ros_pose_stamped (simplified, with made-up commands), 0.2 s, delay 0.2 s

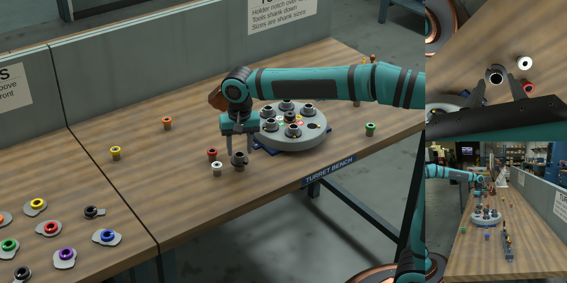R 517 345 74, 0 0 -100, 34 94 0, 48. Base. Camera -675 1038 1102, 72 -37 -59, -47 -88 -3
pose: {position: {x: 0.5171, y: 0.3450, z: 0.0736}, orientation: {x: 0.174, y: 0.985, z: 0.002, w: 0.002}}
gripper: {position: 0.0479}
base: {forward: 0.0000, left: 0.0000, turn_left: 0.000}

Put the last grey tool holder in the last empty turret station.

pose: {position: {x: 0.5174, y: 0.3448, z: 0.0536}, orientation: {x: 0.174, y: 0.985, z: 0.002, w: 0.001}}
base: {forward: -0.0001, left: -0.0002, turn_left: 0.000}
